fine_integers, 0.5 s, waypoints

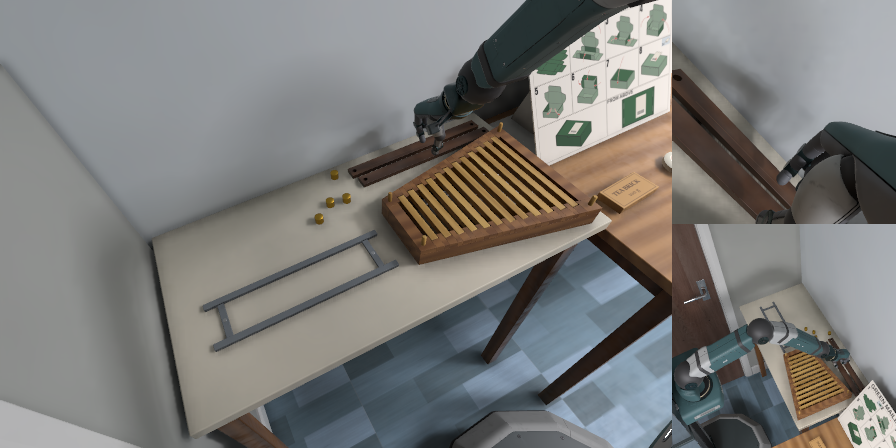R 721 -108 42, -1 -8 -100, 100 -7 0, 18, tips 15 23 124, 15 70 125, 6 43 74. Base. Camera 222 357 594, 58 -25 -78, -49 -87 -9
72060,-10754,4215,22593,21059,-955,1828,1513,2349,12412,1548,7017,12524,629,4337,7401,0,0,0

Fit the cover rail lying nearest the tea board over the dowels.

71652,-10985,2125,22528,21004,-986,1846,1520,2330,12414,1540,7034,12524,622,4339,7396,5,0,-4
